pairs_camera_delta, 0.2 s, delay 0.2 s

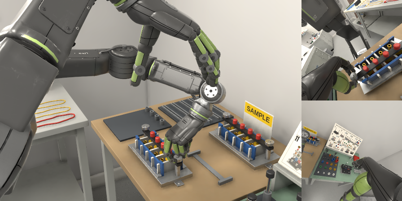R 35 -38 560, 3 90 43, 100 -7 7, 96, tips 15 -12 123, 21 106 124, 4 106 125, -13 107 122, -28 104 102. L 84 168 1058, 3 90 43, 91 -21 37, 19, tips 16 -31 124, 24 -65 125, 6 -63 125, -10 -43 56, -22 -41 51. Base. Camera 1542, -3 -90 -43

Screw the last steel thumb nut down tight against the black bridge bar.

R: position x=+0 y=+0 z=-1 thumb thumb_x=+0 thumb_y=+0 thumb_z=+0 | L: position x=+0 y=-1 z=-2 rotation rx=+0.0 ry=-0.6 rz=-0.2 grip=+5 thumb thumb_x=+0 thumb_y=+4 thumb_z=+0 index index_x=+0 index_y=-4 index_z=+0 middle middle_x=+0 middle_y=-3 middle_z=+0 ring ring_x=+0 ring_y=+0 ring_z=-1 little little_x=+1 little_y=+1 little_z=+1 | base forward=+0 left=+0 turn_left=+0.0
